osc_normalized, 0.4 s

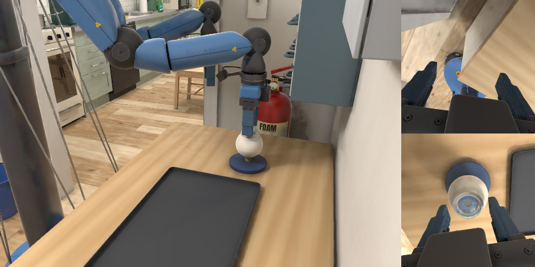R 601 -199 123, 0 0 -100, -36 -93 0, 62. L 516 129 169, 0 0 -100, 0 -100 0, 94. Base. Camera 421 -995 473, 5 91 -42, 100 -6 0

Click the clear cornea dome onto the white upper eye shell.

[-0.185, 0.083, 0.254, 0.000, 0.000, 0.000, -1.00, 0.000, 0.000, 0.000, 0.000, 0.000, 0.000, -1.00, 0.000, 0.000, 0.000]
